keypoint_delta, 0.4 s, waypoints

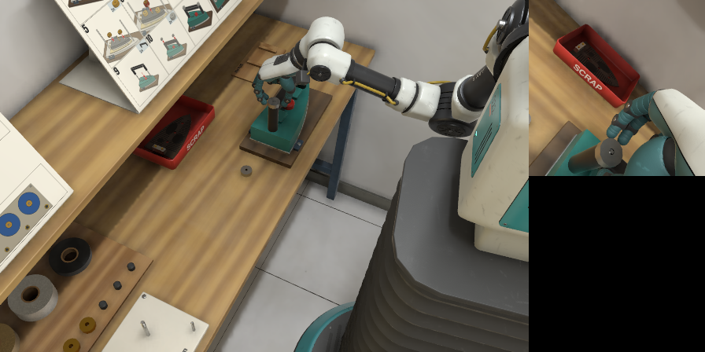R 31 866 899, 1 100 1, -95 1 32, 33, tips 15 22 124, 24 70 124, 6 71 125, -10 41 58, -22 42 52. Base. Camera 1035, 1 79 61, 100 -1 0

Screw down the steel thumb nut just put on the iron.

R500500499502500499492499496t500500500i500502501m500501500r500499505l501497506 B500500500
